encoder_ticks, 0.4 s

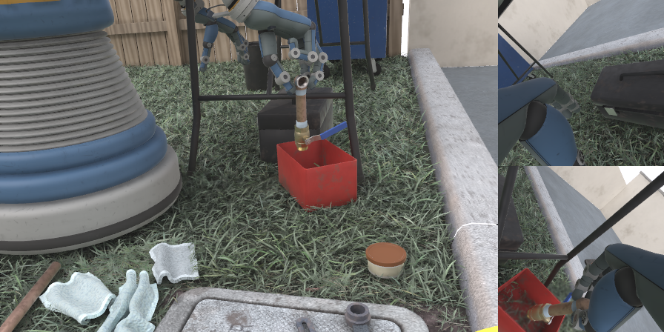R joints 85 34 30 112 10 71 -53, 544 -363 330, 7 -27 -96, 99 -10 10, 21, tips 26 52 197, 42 96 199, 10 103 199, -18 69 90. L joints 95 4 0 94 -3 37 -1, 654 289 312, 0 0 -100, -100 0 0, 154, tips 26 17 196, 37 -167 198, 7 -168 200, -22 -169 194. Torso joints 9. Camera -120 -1336 561, 43 83 -35, 87 -48 -8
3011,2440,2387,3318,2158,2861,1446,21,26,52,197,42,96,199,10,103,199,-18,69,90,3128,2091,2053,3121,2017,2466,2034,154,26,17,196,37,-167,198,7,-168,200,-22,-169,194,9

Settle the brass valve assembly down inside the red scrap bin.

2990,2424,2431,3315,2240,2938,1492,7,25,80,187,39,83,194,10,88,192,-18,69,90,3128,2091,2053,3120,2017,2466,2034,154,26,17,196,37,-167,199,7,-168,200,-22,-169,194,9
